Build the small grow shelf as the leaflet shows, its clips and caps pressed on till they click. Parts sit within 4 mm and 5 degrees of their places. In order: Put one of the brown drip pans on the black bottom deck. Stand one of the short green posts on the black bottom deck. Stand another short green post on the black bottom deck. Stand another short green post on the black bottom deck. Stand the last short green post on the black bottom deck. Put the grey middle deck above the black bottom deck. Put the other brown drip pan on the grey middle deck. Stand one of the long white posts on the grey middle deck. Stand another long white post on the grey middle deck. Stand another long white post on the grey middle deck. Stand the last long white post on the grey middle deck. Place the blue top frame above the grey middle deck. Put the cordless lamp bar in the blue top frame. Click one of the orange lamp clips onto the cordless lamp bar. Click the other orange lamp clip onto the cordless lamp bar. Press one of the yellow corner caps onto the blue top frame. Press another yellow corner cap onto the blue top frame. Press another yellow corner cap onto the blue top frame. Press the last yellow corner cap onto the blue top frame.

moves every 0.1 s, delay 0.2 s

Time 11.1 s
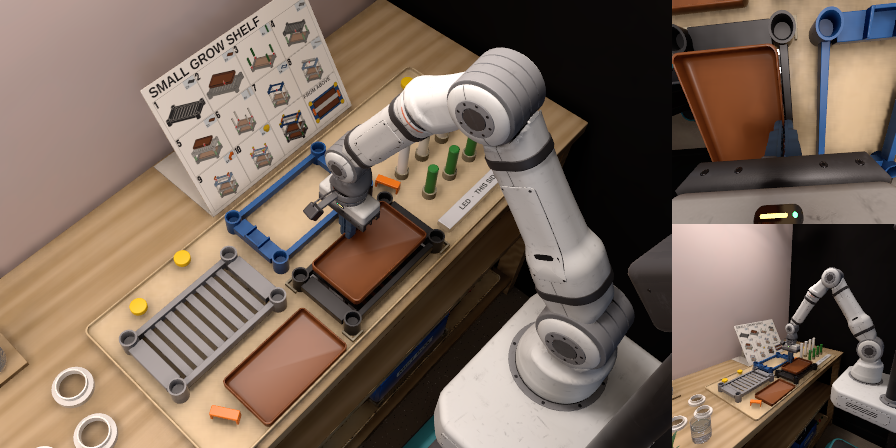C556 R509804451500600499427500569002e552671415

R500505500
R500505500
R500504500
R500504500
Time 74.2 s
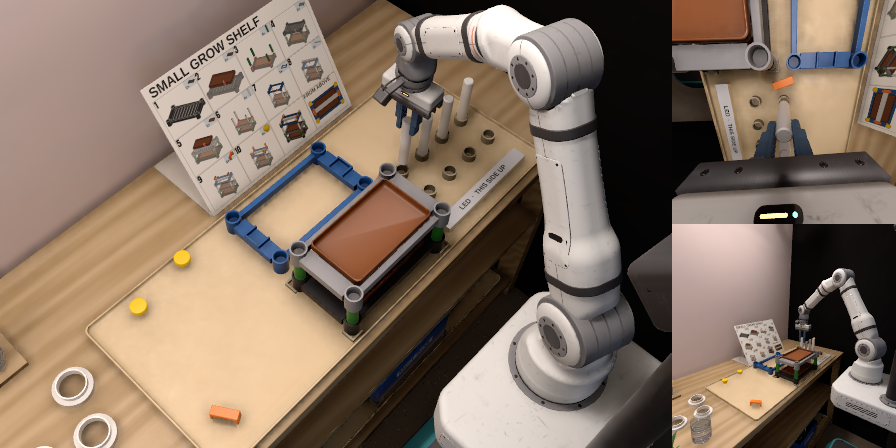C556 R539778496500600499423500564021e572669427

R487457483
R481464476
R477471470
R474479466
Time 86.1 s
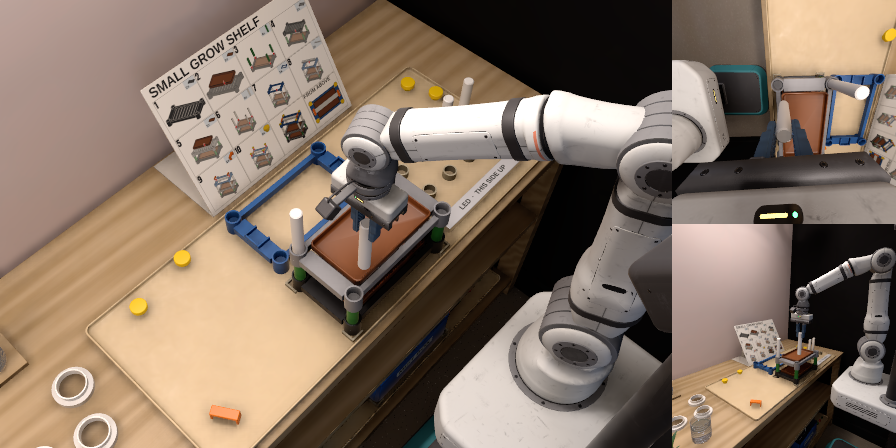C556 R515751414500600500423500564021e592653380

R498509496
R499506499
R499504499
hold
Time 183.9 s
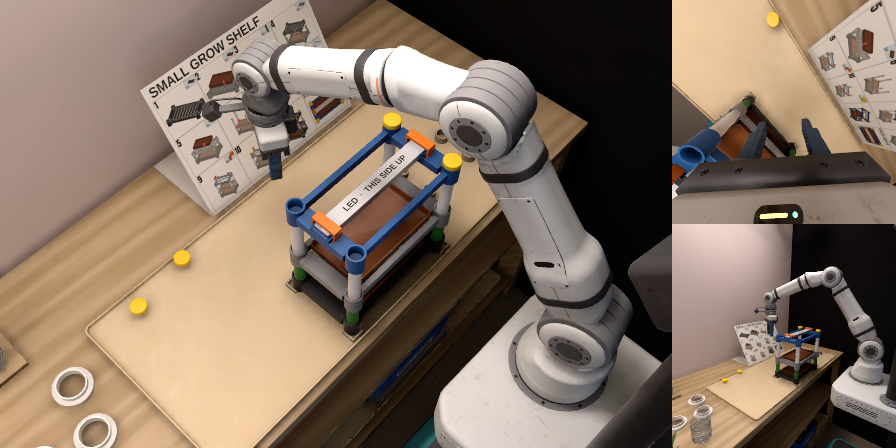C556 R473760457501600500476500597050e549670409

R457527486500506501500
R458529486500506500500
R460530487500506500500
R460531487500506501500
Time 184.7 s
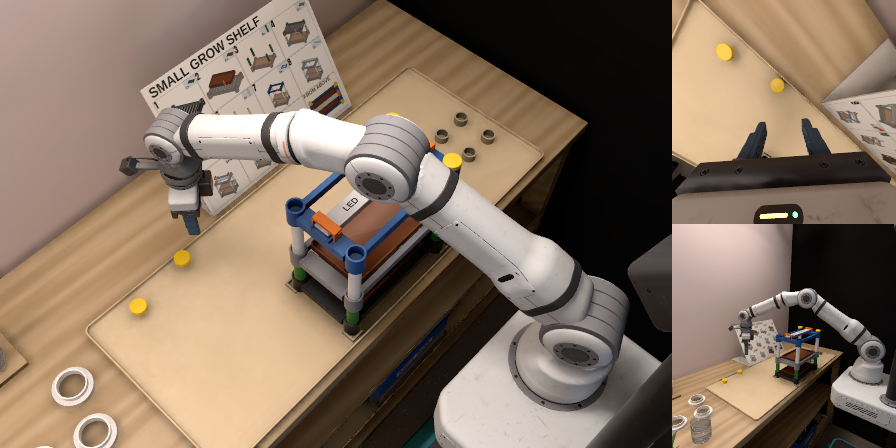C556 R437786445501600500495500600050e520697410

R488535496500502500500
R496532499
R500524500
R501517500
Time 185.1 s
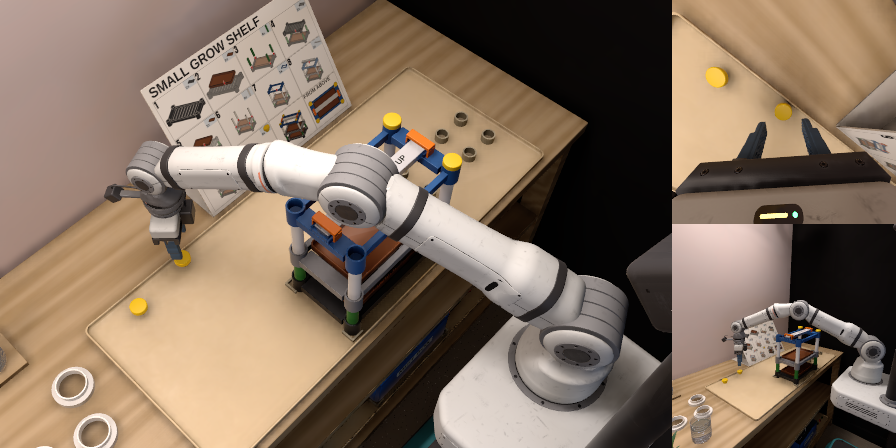C556 R429802443501600500499500600050e511712410

R500509500
hold
hold
hold
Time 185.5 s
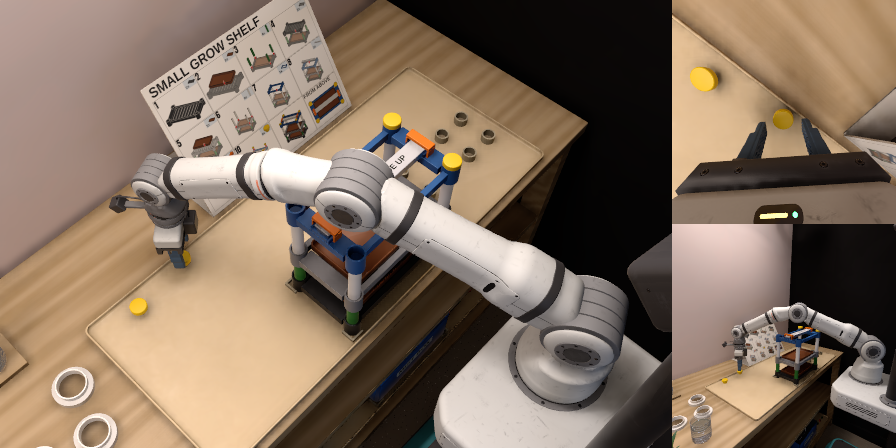C556 R429808443501600500499500600050e509715411

hold
R500506499
R500512499
R500513499
R500509500
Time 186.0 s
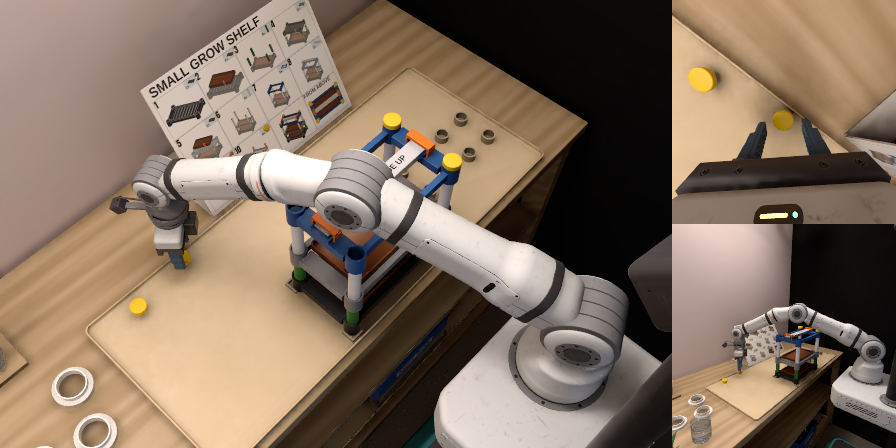C556 R429810443501600500499500600050e509716411

R501505500
hold
hold
hold
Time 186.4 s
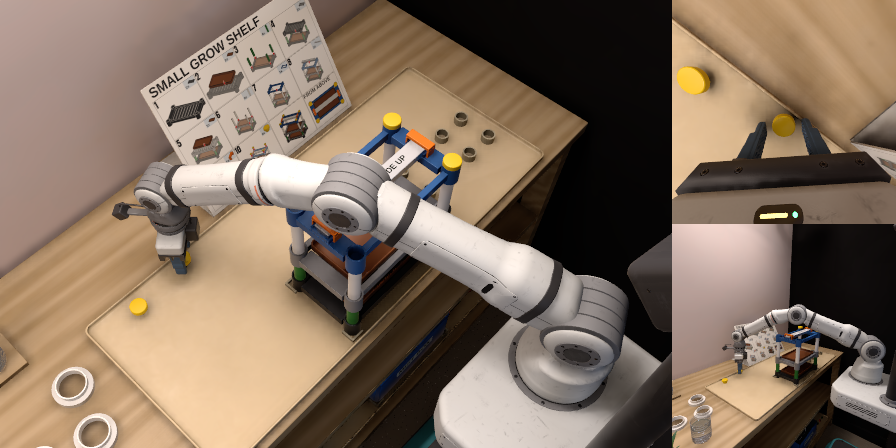C556 R429814442501600500499500600050e508718411

R500500500500500500469
hold
hold
hold
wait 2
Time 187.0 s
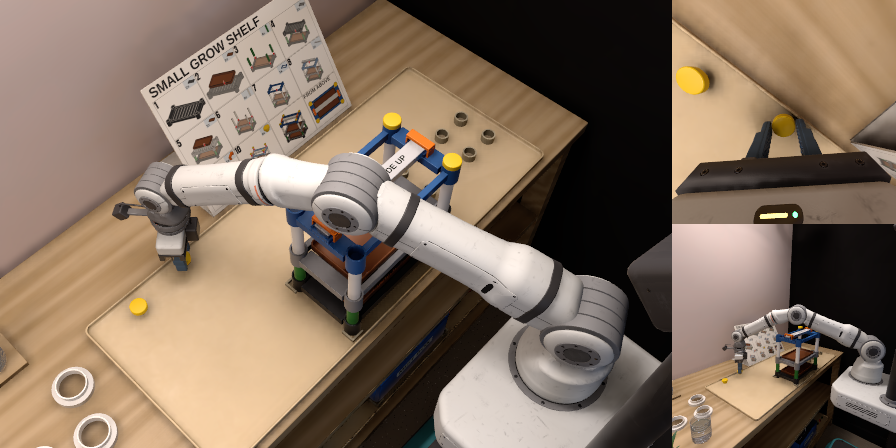C556 R429814443501600500499500600032e508718411

R500495499
R500488499
R500478500
R500469500
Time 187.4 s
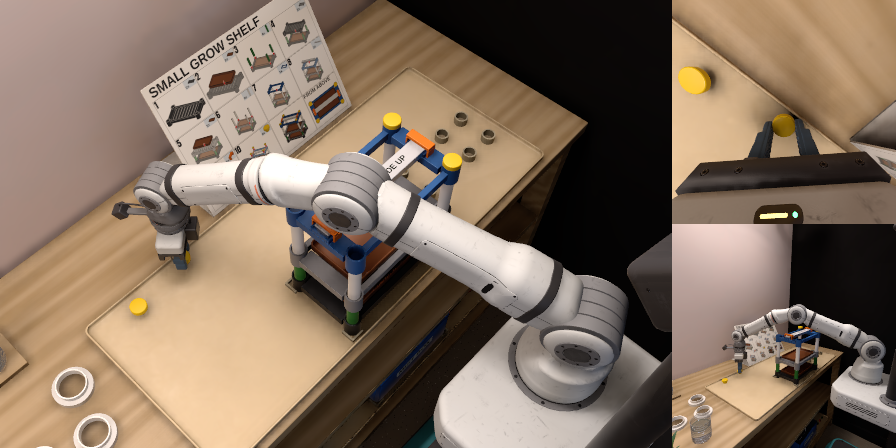C556 R429812442501600500499500600031e508718411

R503462500
R507460498
R514459497
R521459496
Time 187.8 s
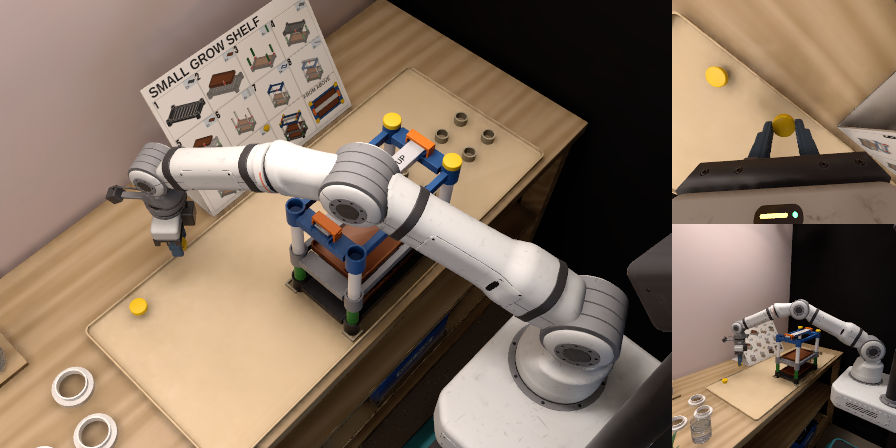C556 R430799442500600500499500600031e511711410

R527458495
R530459494
R531460493
R532461493
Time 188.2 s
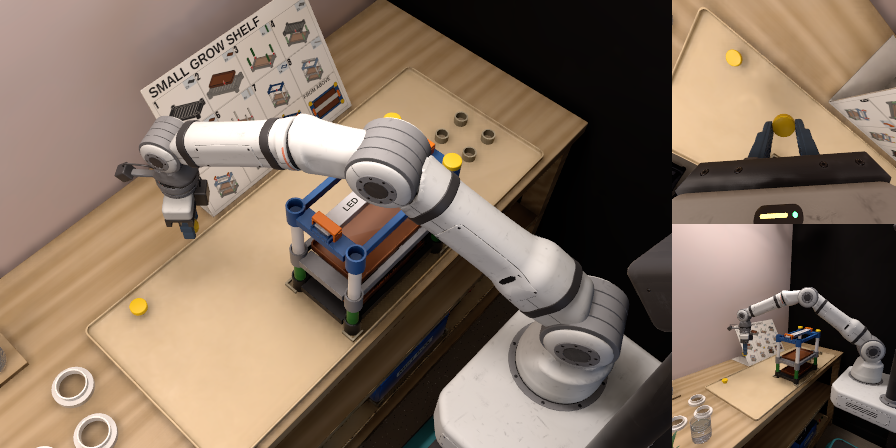C556 R440781440500600500499500600031e520695408

R533461493
R533462492
R534463492
R535464493
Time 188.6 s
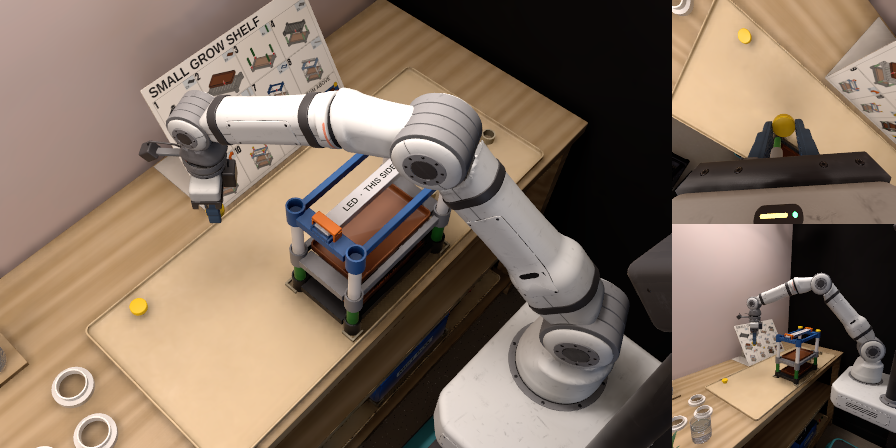C556 R454763437500600500499500600031e534679403

R536465493
R537466492
R537469492
R538475492
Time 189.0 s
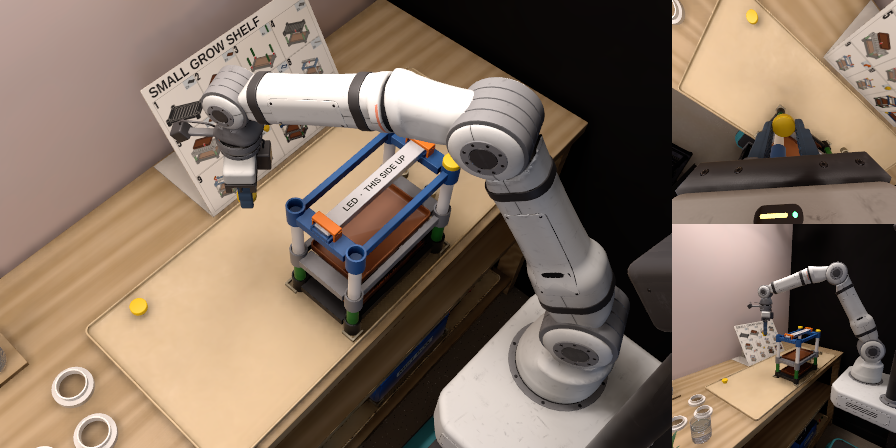C556 R469748434500600500499500600031e550667398

R532485493500500500500
R523495495
R514504498
R508511499
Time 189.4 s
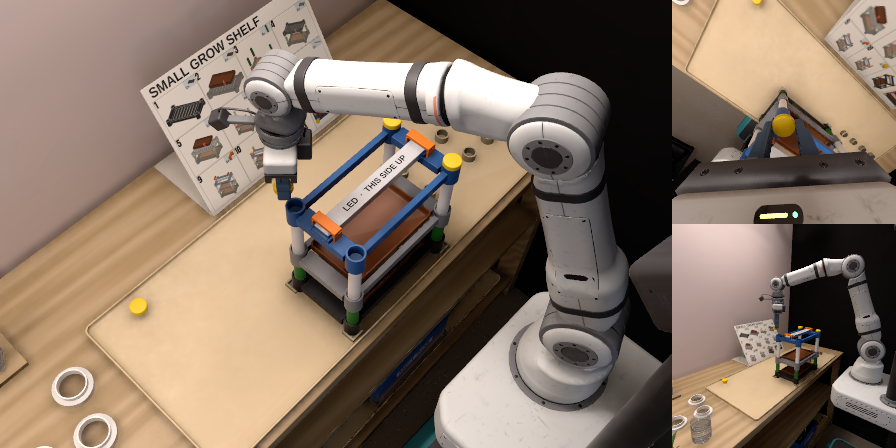C556 R484739430500600500499500600031e565659393

R505513499
R502512499
R501509500
R500504500
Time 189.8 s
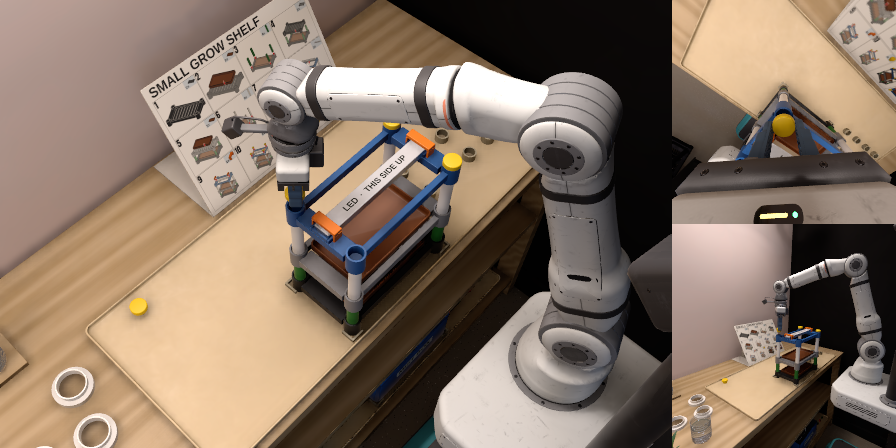C556 R488743430500600500499500600031e568658392

hold
hold
R500500500
R500502500
R500504500
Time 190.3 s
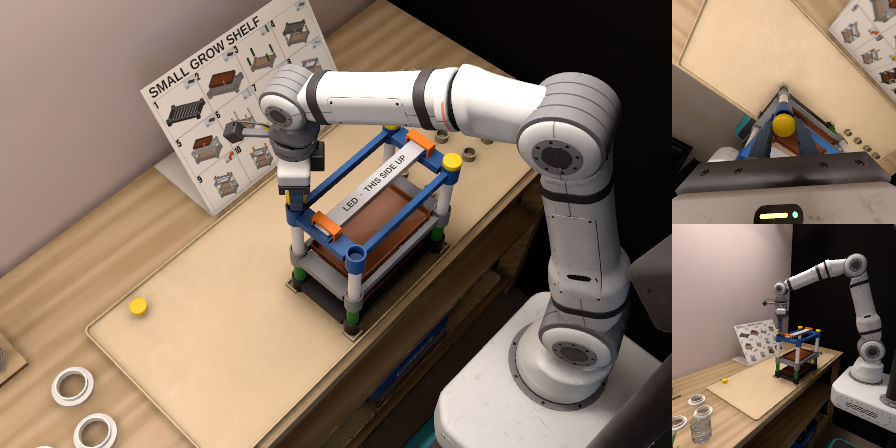C556 R488745430500600500499500600031e568658392

R500504499
R500505499
R500505500
R500505500
